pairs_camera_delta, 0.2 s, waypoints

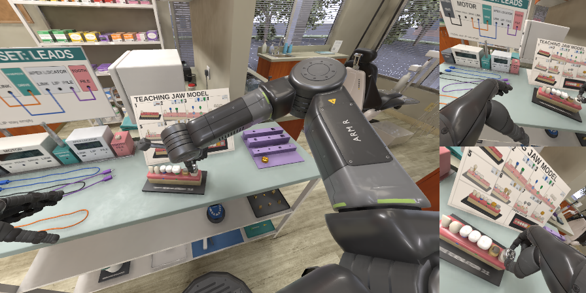R -97 70 531, -1 75 66, 7 -66 75, 13, tips 15 28 124, 15 66 125, 7 45 63, -11 42 56, -22 42 51. L -374 154 331, 56 26 78, 58 55 -60, 96, tips 15 12 123, 21 -106 124, 4 -106 125, -13 -107 122, -28 -104 102. Base. Head -21 39. Camera 512, 2 -75 -66

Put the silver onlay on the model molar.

R: position x=-1 y=+1 z=+1 rotation rx=+0.1 ry=-0.2 rz=+0.0 grip=-13 thumb thumb_x=+1 thumb_y=+10 thumb_z=-3 index index_x=+2 index_y=-10 index_z=-3 middle middle_x=+0 middle_y=+0 middle_z=+0 ring ring_x=+0 ring_y=+0 ring_z=+0 little little_x=+1 little_y=-1 little_z=+0 | L: position x=-1 y=+0 z=+0 | base forward=+0 left=+0 turn_left=+0.0
